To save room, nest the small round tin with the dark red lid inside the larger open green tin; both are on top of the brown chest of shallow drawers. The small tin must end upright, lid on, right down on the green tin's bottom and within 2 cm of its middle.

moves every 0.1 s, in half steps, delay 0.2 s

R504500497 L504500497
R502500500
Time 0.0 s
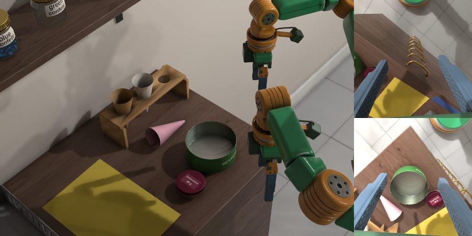C547 R536755508501600500504500400080e586696518 L532749434499600500505500400080e550699387

R499502506498502502500
R497506517497504507500
R495512529494504511500
R492522536492506511500
R488536538490506512500e510562527
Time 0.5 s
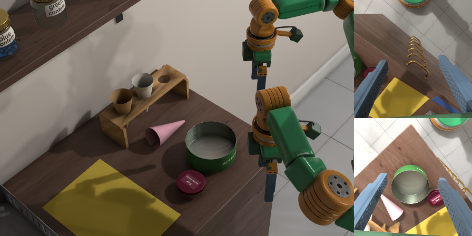C547 R535756510498600498502498400080e588700520 L532750434499600500505500400080e550699387

R483548533488504514500e505582528 L502500498
R477562522488498512500e497592521
R468572503487492510500e484596511
R458578481489486510500e467596499
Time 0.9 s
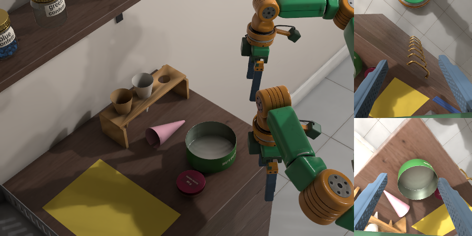C547 R531765518488599488500488401080e589716526 L532749434499600500505500400080e550699387

R446576456493480509500e451586486
R434566434497472509500e435576472
R428550419502466510500
R426534409506462511500
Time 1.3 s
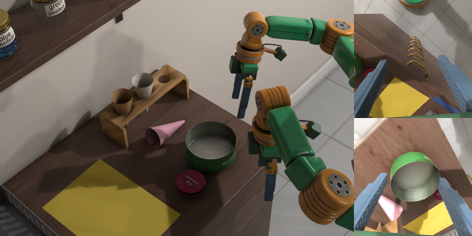C547 R521781513484596478514480403080e579735523 L532750434499600500505500400080e550699387

R430518406510460513500
R435504411512462514500
R445492422514468514500
R457486436514474512500
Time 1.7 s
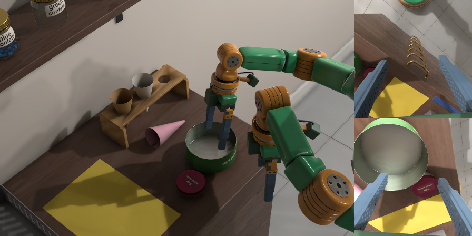C547 R503788492484596479545488412080e562743512 L531750434499600500505500400080e551699387

R468486453512480510500
R481488471508486509500
R493494485
hold
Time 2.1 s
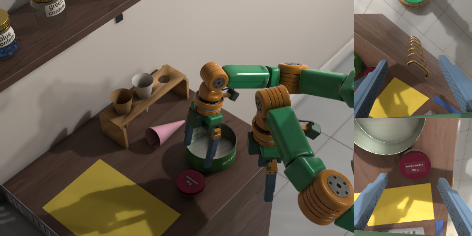C547 R495786482481597484558499419080e554742504 L532750434499600500505500400080e551699387

hold
hold
hold
hold
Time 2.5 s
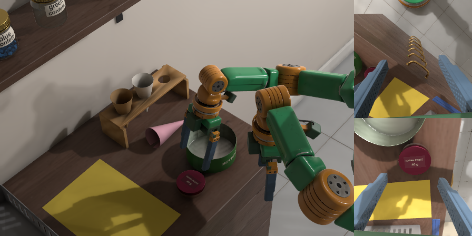C547 R495785481479597484560500420080e554742504 L532750434499600500505500400080e551699387

R504498497
R506498497
R506498497
hold
hold
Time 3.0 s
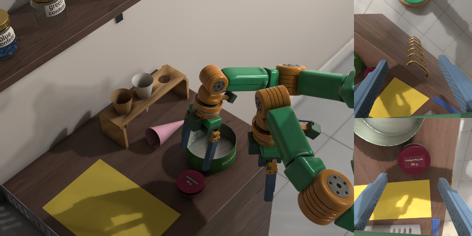C547 R495785481479597484560500420080e555743504 L532750434499600500505500400080e551699387

R501514496
R501532496
R501550494498500500500
R499560494
R499550494
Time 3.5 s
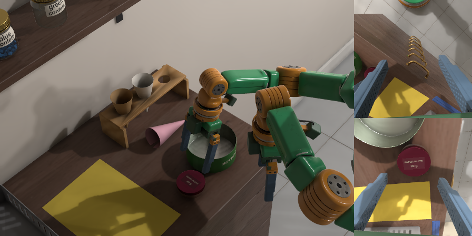C547 R495790480479597484560500420080e555745504 L532750434499600500505500400080e551699387

R501532496500500500500
R501514496
hold
hold
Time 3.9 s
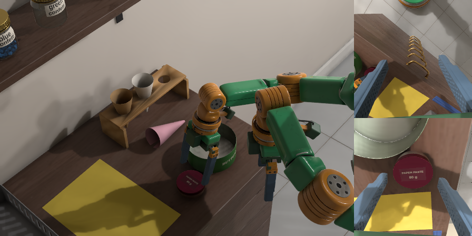C547 R494800480480596483560499420080e556748502 L532750434499600500505500400080e551699387

hold
R502510500
R500522498
R497532494500500498500
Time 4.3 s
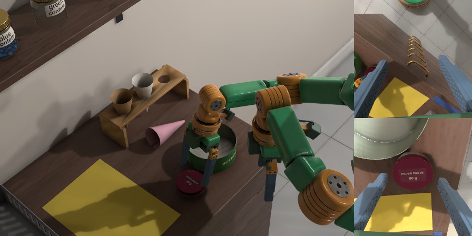C547 R494801480480596483560499420080e556748502 L532749434499600500505500400080e551699387

R495538493
R492536491
R492528489
R494516491
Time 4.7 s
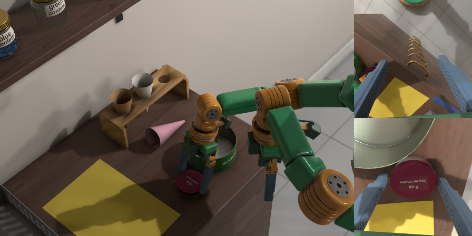C547 R492809478481597483560497420080e554750498 L532750434499600500505500400080e551699387

R497508494
R499502496
hold
hold
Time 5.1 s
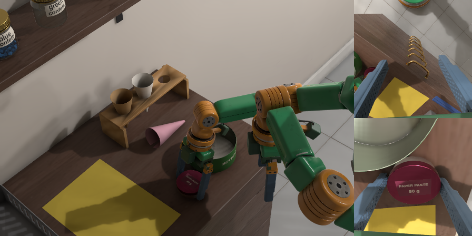C547 R491811477481597483560498420080e553751496 L532750434499600500505500400080e551699387

R504498499500500500495
hold
R504498497500500500495
hold
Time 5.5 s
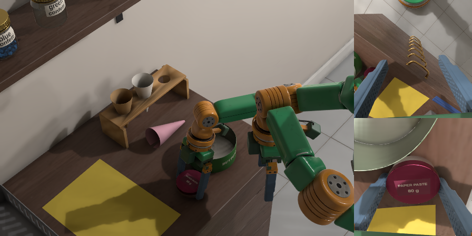C547 R491811477481597483560498420075e553751496 L532750434499600500505500400080e551699387

R502498498500500500495
hold
hold
hold
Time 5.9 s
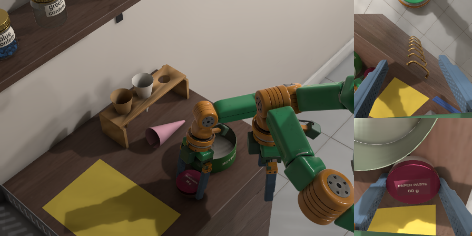C547 R491811477481597483560497420074e553751496 L532750434499600500505500400080e551699387

R504492499
R504484499
R504472497
R504460497
R504444497500510502500
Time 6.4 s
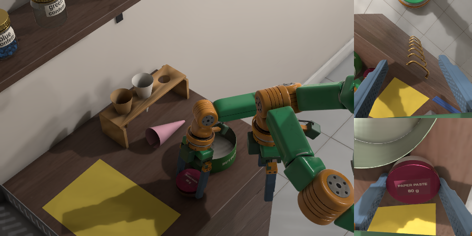C547 R491809477481597483560498420074e553750497 L532750434499600500505500400080e551699387

R504434499500522502500e497476517
R510434513500530500500
R517436528500534500500
R526452544500536500500
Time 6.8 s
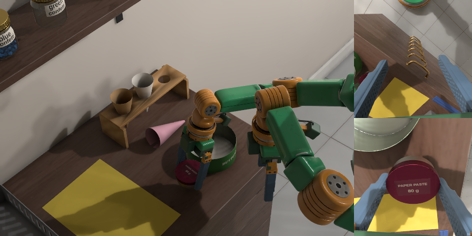C547 R491797478478597486551499414074e554746501 L532749434499600500505500400080e551699387

R532472560500536498500
R535490567500536498500
R535500567500536500500
R534506561500534500500
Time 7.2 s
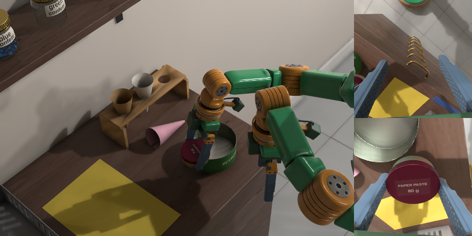C547 R496788489475596492526498403074e560744509 L532750434499600500505500400080e550699387

R532512556502530500500
R526514544502524500500
R520512533500516500500
R514510522500508500500
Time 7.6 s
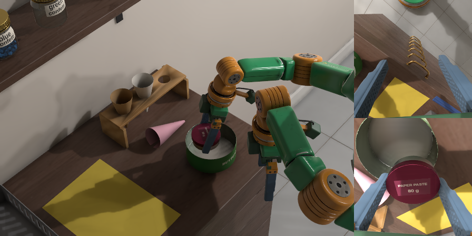C547 R503791502473596498502499400074e568743516 L532749434499600500505500400080e550699387

R510508513
hold
R504500499502500500500
hold
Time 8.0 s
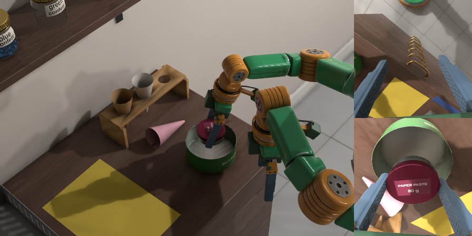C547 R505793507473596499496498400074e571743517 L532750434499600500505500400080e550699387

hold
R504510497
R504524499
R502538500498500498500
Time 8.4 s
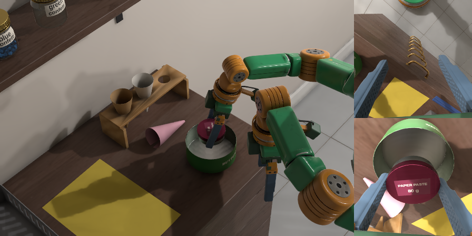C547 R505794507474596500496499400074e571744517 L532750434499600500505500400080e550699387

R502548500
R504548499
R504542497
R504534497
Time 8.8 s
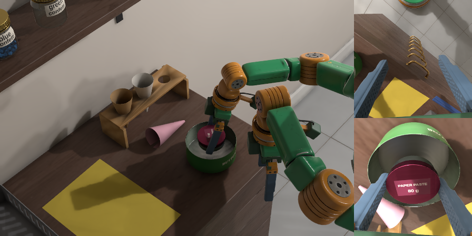C547 R505803507475597499496498400074e571747516 L532750434499600500505500400080e550699387

R504526497
R504516497
R502510498
hold
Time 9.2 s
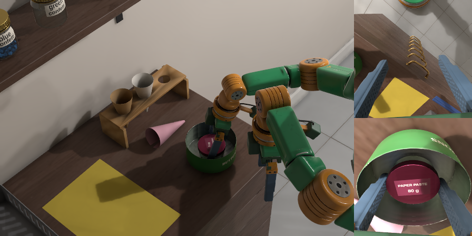C547 R505810507474597499496498400074e571749515 L532749434499600500505500400080e550699387

R504500499
hold
hold
R502500500500500500510
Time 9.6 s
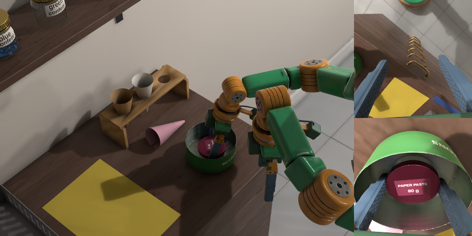C547 R505811507474597499496498400074e571749514 L532750434499600500505500400080e550699387

hold
R502498498
R504490497
R504478497
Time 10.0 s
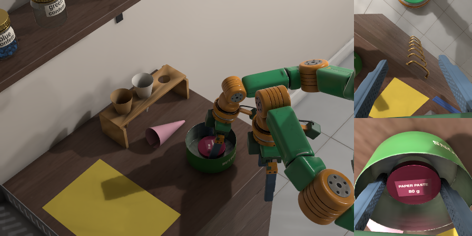C547 R505811507475597499496498400080e571750514 L532750434499600500505500400080e550699387

R504460497
R506444497
R512428496
R518418497
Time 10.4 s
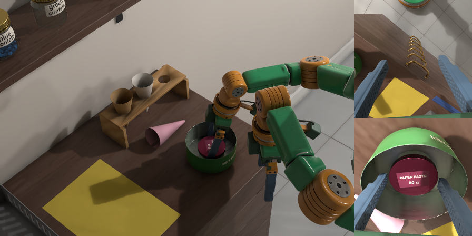C547 R506801507474597499496498400080e572747516 L532750434499600500505500400080e550699387

R522420498
R522430498
R518450497
R514468498
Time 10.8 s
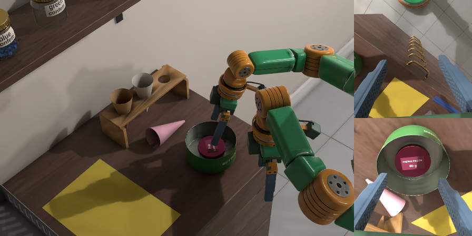C547 R509786507474597499496498400080e573740520 L532750434499600500505500400080e550699387

R508486497
R504496497
hold
hold
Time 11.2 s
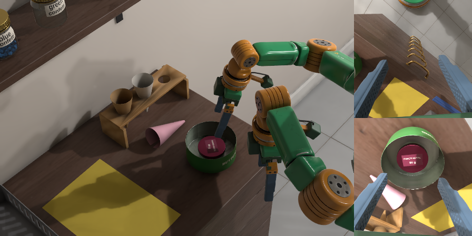C547 R511782507475597499496498400080e574739520 L532750434499600500505500400080e550699387

hold
hold
hold
hold
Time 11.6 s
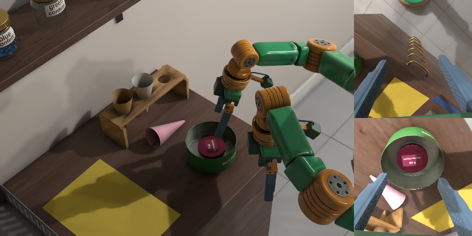C547 R511782507475597499496498400080e574739520 L532750434499600500505500400080e550699387

hold
hold
hold
hold
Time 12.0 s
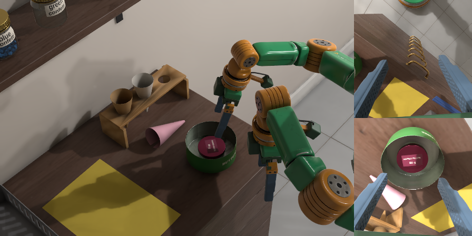C547 R511782507475597499496498400080e574739520 L532750434499600500505500400080e550699387

done
